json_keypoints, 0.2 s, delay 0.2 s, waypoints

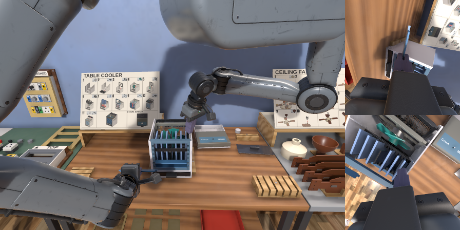R 305 -24 205, 24 9 -97, 36 -93 0, 0. L 249 211 114, 82 -35 -46, 42 -18 89, 3. Base. Camera -309 277 608, 84 -32 -44, -36 -93 -3
{"right": {"points": [276.2, -35.4, 321.0, 301.7, -14.9, 205.1, 309.0, -33.5, 205.1]}, "left": {"points": [150.6, 253.3, 168.9, 253.5, 209.0, 124.5, 244.0, 213.2, 104.1]}, "base": [0.0, 0.0, 0.000]}

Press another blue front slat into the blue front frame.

{"right": {"points": [275.4, -36.9, 314.1, 300.7, -16.4, 198.2, 308.0, -35.0, 198.2]}, "left": {"points": [125.9, 166.6, 125.1, 236.1, 119.3, 114.1, 232.9, 120.7, 94.4]}, "base": [0.0, -0.1, 0.000]}
